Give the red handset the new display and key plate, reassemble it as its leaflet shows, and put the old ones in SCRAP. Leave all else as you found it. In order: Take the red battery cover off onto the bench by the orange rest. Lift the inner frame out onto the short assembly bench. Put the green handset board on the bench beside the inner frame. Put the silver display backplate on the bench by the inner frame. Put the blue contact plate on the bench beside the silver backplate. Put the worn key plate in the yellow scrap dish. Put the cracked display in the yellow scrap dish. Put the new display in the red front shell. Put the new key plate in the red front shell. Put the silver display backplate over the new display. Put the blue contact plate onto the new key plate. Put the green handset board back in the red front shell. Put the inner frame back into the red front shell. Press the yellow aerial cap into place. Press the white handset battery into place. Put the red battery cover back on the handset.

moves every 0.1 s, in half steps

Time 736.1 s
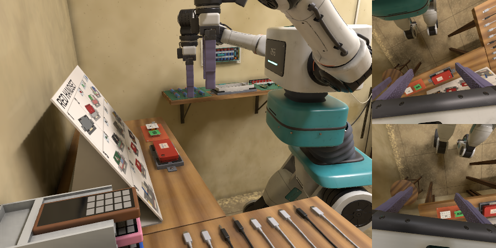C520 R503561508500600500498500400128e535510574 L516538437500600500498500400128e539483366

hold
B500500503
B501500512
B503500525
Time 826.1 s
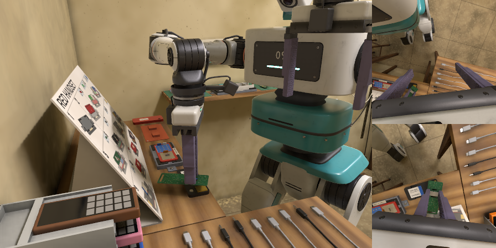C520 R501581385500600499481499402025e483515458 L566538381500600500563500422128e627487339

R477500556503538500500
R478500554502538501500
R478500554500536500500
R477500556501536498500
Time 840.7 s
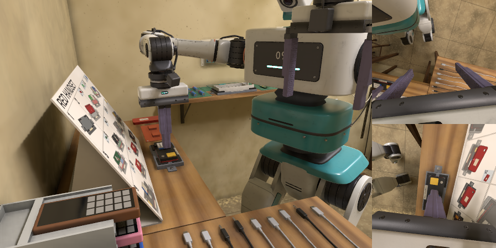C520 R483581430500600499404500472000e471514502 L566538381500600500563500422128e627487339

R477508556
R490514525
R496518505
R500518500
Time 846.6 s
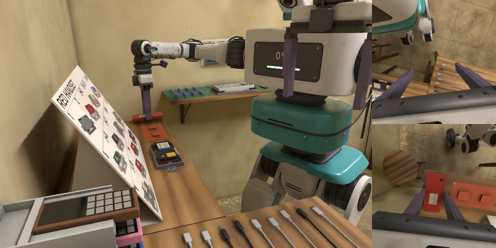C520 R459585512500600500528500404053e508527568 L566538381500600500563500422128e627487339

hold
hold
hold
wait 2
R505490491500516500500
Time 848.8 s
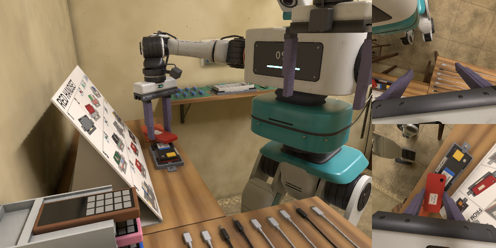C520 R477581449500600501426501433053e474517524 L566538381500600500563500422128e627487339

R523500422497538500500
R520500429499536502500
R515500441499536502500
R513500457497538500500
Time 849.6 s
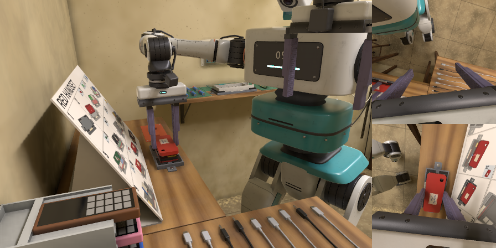C520 R483581430500600500404500473053e471514504 L566538381500600500563500422128e627487339

hold
R499504502498498503500
R502508501495498506500
R502510501496500505500
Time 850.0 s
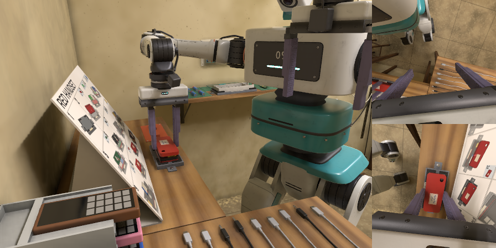C520 R483582430497600498404497472053e471515505 L566538381500600500563500422128e627487339

R500510500
R498508499
R497504498
R498504496
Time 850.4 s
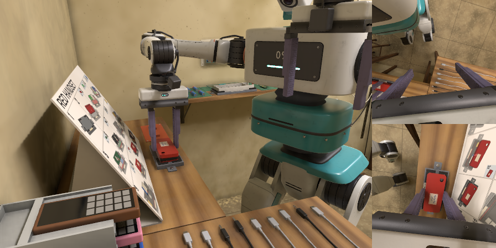C520 R483583430497600497404496472053e471515505 L566538381500600500563500422128e627487339

R498504496
R497504498501500498500
R498502499502500497500
R498502499502500497500
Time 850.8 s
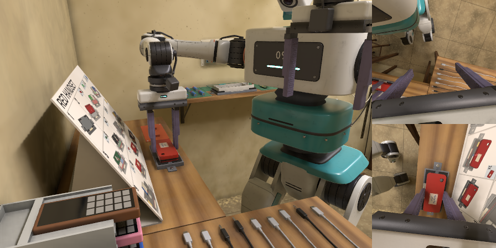C520 R483584430499600499404499472053e471516505 L566538381500600500563500422128e627487339

R500502500502500497500
hold
hold
R499506502
R499512502e500498503
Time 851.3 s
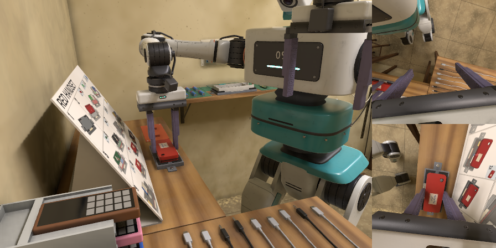C520 R483584430500600500404500472053e471516504 L566538381500600500563500422128e627487339

R499518502
R499522502
R499524502
hold
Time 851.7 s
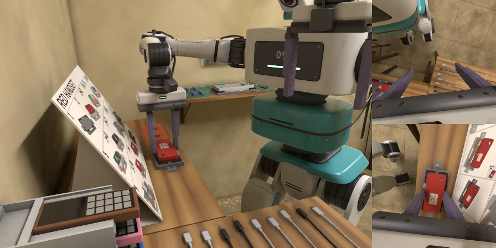C520 R483584430500600500404500473053e471515504 L567538381500600500563500422128e627487339

R499518502
R499510502
R499502502
R499496502
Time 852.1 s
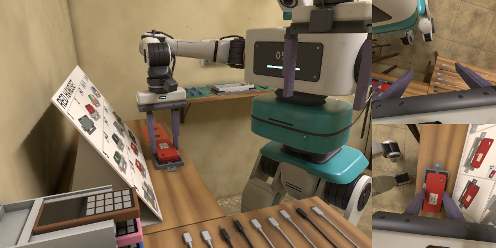C520 R483584430500600500404500472053e471515504 L566538381500600500563500422128e627487339

hold
hold
R500496500500500500513
hold
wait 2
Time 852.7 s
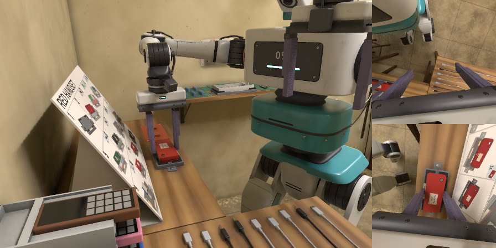C520 R483584430500600500404500473057e471515504 L566538381500600500563500422128e627487339

hold
hold
R500498500
R500484500
R502468501
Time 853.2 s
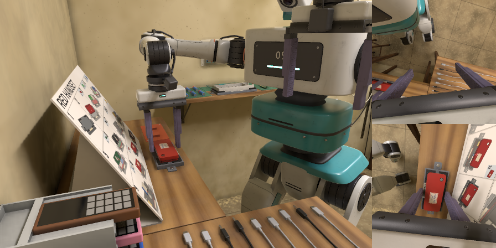C520 R483582430500600500404500473066e471514504 L566538381500600500563500422128e627487339

R516456505
R533446510
R546442513
R553444516
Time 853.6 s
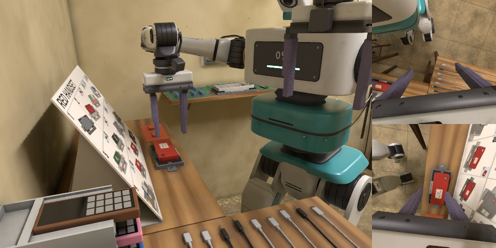C520 R488573431500600500404500473066e472510505 L566538381500600500563500422128e627487339

R549452515
R541460512
R531472509e506478495
R519482505e506480495
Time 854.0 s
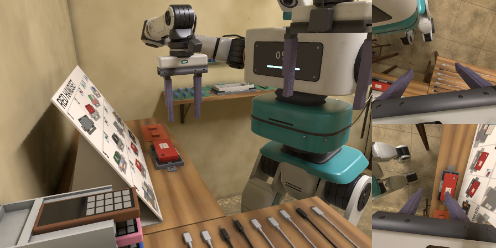C520 R498562434500600500404500473066e473504505 L566538381500600500563500422128e627487339

R510490503e504488498
R503496500500498500500e501496498
R500502500e500502497
hold
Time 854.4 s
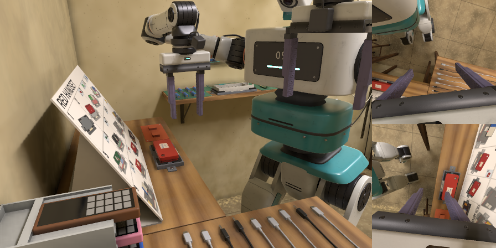C520 R500561435500600500404500472066e473503504 L566538381500600500563500422128e627487339

hold
hold
hold
hold
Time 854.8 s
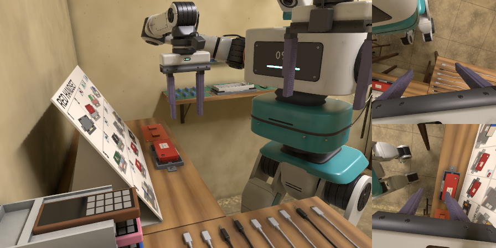C520 R500561435500600500404500472066e473503504 L566538381500600500563500422128e627487339

hold
hold
hold
